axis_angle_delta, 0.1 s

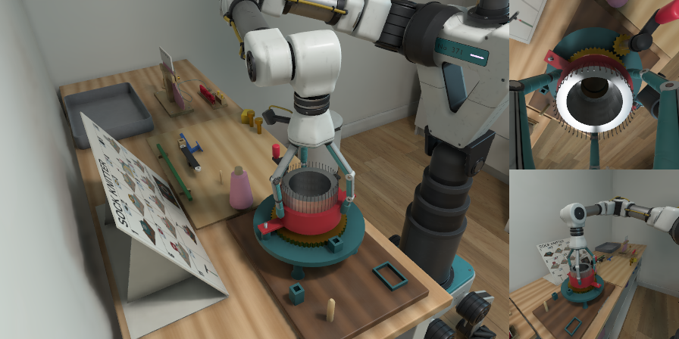R 476 -11 139, -1 1 -100, -100 0 1, 125, tips 0 -67 199, 60 35 200, -59 36 200. Base. Camera 863 452 648, -41 -70 -58, -85 53 -5

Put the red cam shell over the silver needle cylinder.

position: 0.0 0.0 -0.1; rotation: -0.06 -0.97 -0.25 0.2; gripper: 12.0; thumb: 0.0 0.0 0.0; index: 0.1 0.0 0.0; middle: -0.1 0.1 0.0
